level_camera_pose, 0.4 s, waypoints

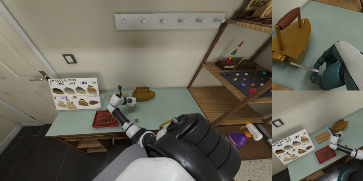R -39 663 507, -2 88 48, 100 0 4, 4, tips 15 34 124, 16 61 126, 6 45 63, -10 43 56, -22 42 51. Base. Camera 762, 0 72 70, 100 0 0
R490666377498588548600500504004t500500500i500500500m500500500r500500500l500500500 B500500500

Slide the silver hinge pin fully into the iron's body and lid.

R494673382497588548600500506000t502517495i503483493
